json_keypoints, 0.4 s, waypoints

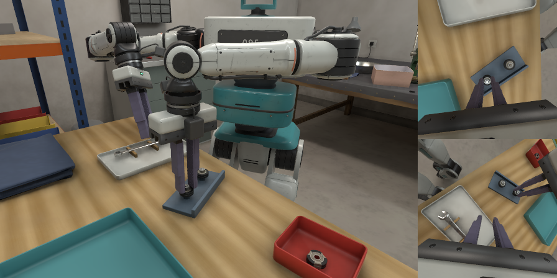R 414 -198 895, 22 34 -91, 93 20 30, 33. L 527 -35 846, 1 0 -100, -85 52 -1, 20. Base. Camera 964 186 1175, -85 -33 -42, -36 93 0
{"right": {"points": [388.2, -238.8, 1004.6, 389.7, -203.2, 887.0, 438.9, -192.6, 902.6]}, "left": {"points": [525.7, -35.2, 966.1, 509.4, -24.8, 846.0, 543.7, -45.6, 846.2]}, "base": [0.0, 0.0, 0.000]}

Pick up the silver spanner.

{"right": {"points": [371.4, -263.7, 994.6, 359.3, -278.7, 873.3, 390.3, -236.1, 876.4]}, "left": {"points": [525.9, -35.4, 966.0, 508.4, -43.0, 845.9, 545.4, -27.6, 846.2]}}
